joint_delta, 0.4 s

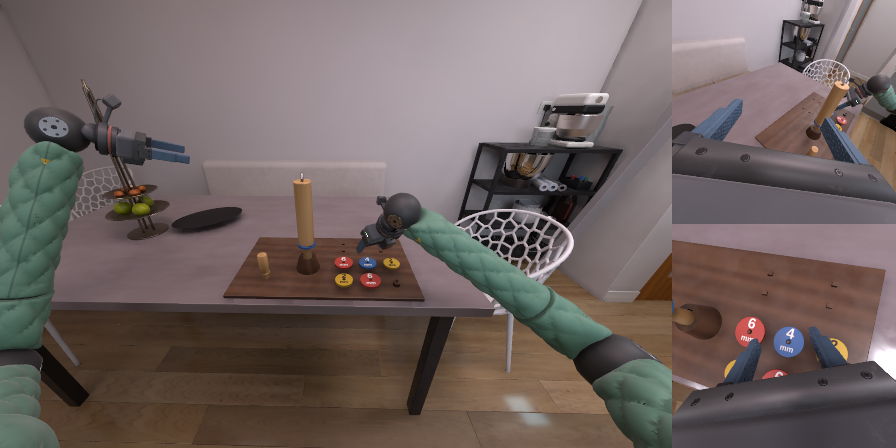R joints 65 22 -58 112 -126 89 33, 756 95 101, 43 38 -82, 66 -75 0, 68. L joints 21 61 32 112 -80 80 -19, 624 601 383, 76 -57 -31, -62 -78 -7, 110. Torso joints 454. Camera 148 31 493, 85 25 -46, 28 -96 0

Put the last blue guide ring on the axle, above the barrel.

R482502487493481479495500
